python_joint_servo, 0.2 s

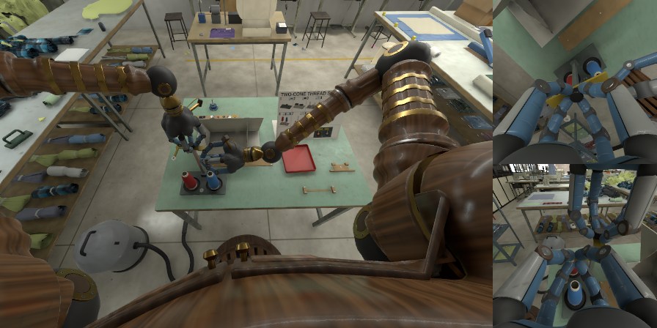R joints 38 96 -135 132 -60 -30 -91, 507 84 277, 26 91 -31, 62 -41 -67, 8, tips 0 -14 176, 14 -1 175, -1 13 175, -15 1 176. L joints 42 105 -104 119 97 -71 162, 584 134 300, -1 0 -100, -3 -100 0, 22, tips 0 23 177, 19 0 175, 0 -19 176, -22 -2 178. Torso joints 411. Base. Head -11 58. Camera 105 -13 860, 51 -10 -85, -20 -98 0
right.servo_j([0.666, 1.682, -2.356, 2.299, -1.050, -0.529, -1.589])
right.gripper.move(0.008)
right.move_thumb(0.000, -0.014, 0.176)
right.move_index(0.014, -0.001, 0.175)
right.move_middle(-0.001, 0.013, 0.175)
right.move_ring(-0.015, 0.001, 0.176)
left.servo_j([0.727, 1.836, -1.814, 2.072, 1.698, -1.233, 2.836])
left.gripper.move(0.022)
left.move_thumb(0.000, 0.023, 0.177)
left.move_index(0.019, 0.000, 0.175)
left.move_middle(0.000, -0.019, 0.176)
left.move_ring(-0.022, -0.002, 0.178)
torso.move(0.411)
base.move(0.000, 0.000, 0.000)
head.move(-0.200, 1.020)

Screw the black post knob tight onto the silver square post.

right.servo_j([0.667, 1.682, -2.358, 2.300, -1.052, -0.527, -1.589])
right.gripper.move(0.000)
right.move_thumb(0.000, -0.006, 0.171)
right.move_index(0.002, 0.003, 0.168)
right.move_middle(0.001, 0.003, 0.169)
right.move_ring(-0.002, -0.003, 0.169)
left.servo_j([0.730, 1.834, -1.811, 2.074, 1.690, -1.233, 2.681])
left.gripper.move(0.007)
left.move_thumb(0.000, 0.013, 0.171)
left.move_index(0.010, 0.000, 0.170)
left.move_middle(0.000, -0.010, 0.171)
left.move_ring(-0.008, 0.002, 0.169)
torso.move(0.412)
head.move(-0.201, 1.020)
